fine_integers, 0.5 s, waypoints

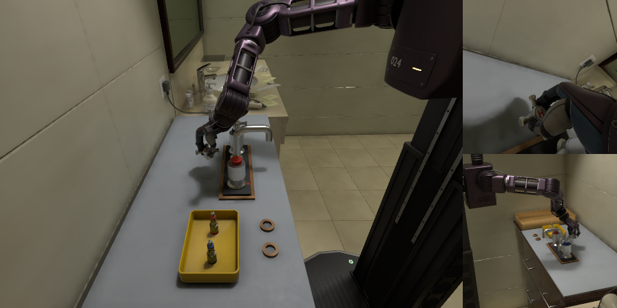R 538 -170 915, 1 0 -100, 66 -75 0, 17, tips 12 23 104, 21 52 105, 6 53 105, -8 34 50, -18 33 45. Base. Camera 504 477 1321, -5 -84 -54, -100 8 -3
53775,-17043,91495,29374,11066,100,1685,1242,2290,10418,2072,5182,10520,592,5288,10483,-793,3373,4980,-1769,3332,4463,0,0,0

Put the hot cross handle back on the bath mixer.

47081,-10688,98046,29546,10670,23,227,1489,3845,10014,1907,4334,10253,532,4594,10222,-889,3469,4750,-1765,3434,4303,1,1,1
